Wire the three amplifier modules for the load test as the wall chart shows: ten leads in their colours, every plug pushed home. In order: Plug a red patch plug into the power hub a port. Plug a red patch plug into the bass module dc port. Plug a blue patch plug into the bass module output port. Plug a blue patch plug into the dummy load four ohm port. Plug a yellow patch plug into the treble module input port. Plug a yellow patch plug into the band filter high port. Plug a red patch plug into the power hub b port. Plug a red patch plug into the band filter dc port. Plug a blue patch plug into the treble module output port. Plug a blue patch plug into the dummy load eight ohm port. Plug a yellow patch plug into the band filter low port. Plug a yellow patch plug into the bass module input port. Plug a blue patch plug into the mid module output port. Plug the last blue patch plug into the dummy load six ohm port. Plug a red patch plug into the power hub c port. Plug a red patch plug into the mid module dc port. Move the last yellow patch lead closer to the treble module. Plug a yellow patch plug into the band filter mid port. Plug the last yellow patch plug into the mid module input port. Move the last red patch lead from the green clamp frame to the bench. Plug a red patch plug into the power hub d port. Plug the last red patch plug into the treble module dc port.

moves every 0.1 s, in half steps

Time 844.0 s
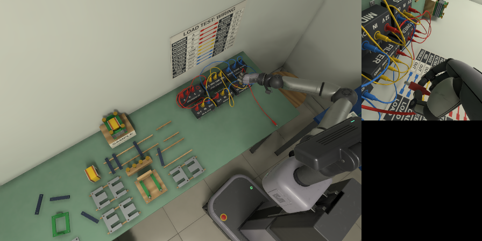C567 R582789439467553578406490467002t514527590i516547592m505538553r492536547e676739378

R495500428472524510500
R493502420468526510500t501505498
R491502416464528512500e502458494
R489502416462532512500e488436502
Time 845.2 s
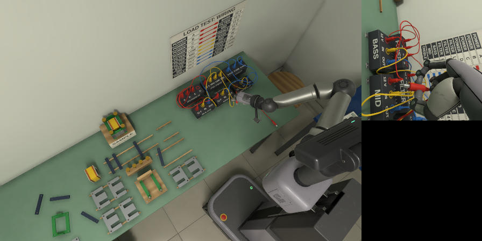C567 R573795405485587547410469530000t513528590i522545591m506537553r492536547e668727382

R449540435460532515500
R447546433460532515500
R447550429460532515500
R449552425460532515500t504510496i495492496
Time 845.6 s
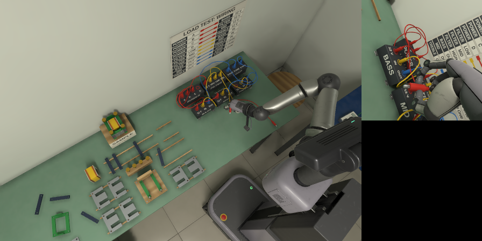C567 R565803395485594529419471551000t513529590i522545591m506537553r492536547e653726388

R451554421458532515500
R453554419460532515500e414540521
R455556417460534515500t505510495i496491494
R457556417460534515500
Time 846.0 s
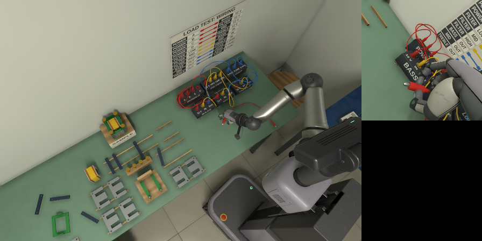C567 R559810383482597514430478568000t513529590i520545592m506537553r492536547e639731391

R457556417460534515500
R455556419460532515500i501491495
R453558421460532515500
R453560429464530512500
